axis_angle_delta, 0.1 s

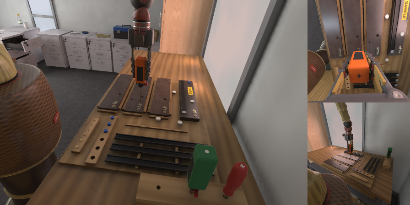R 570 38 195, 1 -1 -100, 96 -28 1, 41. Base. Camera 494 -615 487, 18 81 -55, 98 -17 6

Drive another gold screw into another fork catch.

position: 0.0 0.0 -0.1; gripper: 2.0
base: 0.0 0.0 0.0
